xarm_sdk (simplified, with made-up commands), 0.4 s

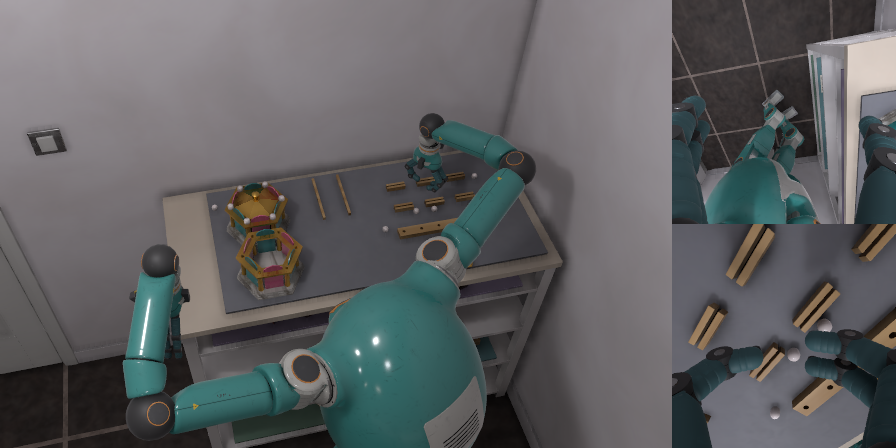R 381 -559 87, -1 0 -100, -98 -18 1, 32, tips 0 -25 129, 12 24 131, -12 24 131. L 355 340 287, 0 1 -100, 73 -69 -1, 126, tips 0 75 145, 12 -74 147, -12 -74 147. Base. Camera -521 710 1682, 46 -46 -76, -69 -72 1
right.set_servo_cartesian([380.6, -558.6, 86.8, 179.3, 0.3, -79.9])
right.set_gripper_position(213)
right.move_thumb(0.0, -24.8, 129.4)
right.move_index(11.5, 23.9, 130.7)
right.move_middle(-11.5, 23.9, 130.6)
left.set_servo_cartesian([354.7, 339.7, 286.8, -179.7, -0.1, 46.6])
left.set_gripper_position(850)
left.move_thumb(0.0, 75.1, 145.4)
left.move_index(11.5, -74.0, 146.6)
left.move_middle(-11.5, -74.0, 146.5)
base.move(0.0, 0.0, 0.0)

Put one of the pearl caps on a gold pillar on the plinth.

right.set_servo_cartesian([359.8, -646.7, 68.8, 179.6, -0.4, -95.2])
right.move_thumb(0.0, -24.6, 129.3)
right.move_index(11.5, 24.2, 130.6)
right.move_middle(-11.5, 24.6, 130.2)
left.set_servo_cartesian([354.6, 339.7, 286.9, -179.7, -0.1, 46.6])
base.move(0.0, 0.1, 0.0)
